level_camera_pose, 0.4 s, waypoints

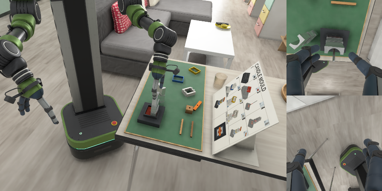R -351 568 529, 5 99 -12, -92 9 39, 126, tips 0 -75 146, 12 74 147, -12 74 147. L 93 581 718, 2 100 0, -28 0 -96, 65, tips 0 42 145, 12 -40 147, -12 -40 146. Base. Camera 1518, 4 65 76, 100 -6 0
R412642382505599488408509539126t500500500i500500500m500500500 L523645430502600500472500404065t500500500i500500500m500500500 B500500500

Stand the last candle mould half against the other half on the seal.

L529644442486599496506497400071t500503500i500497500m500497500
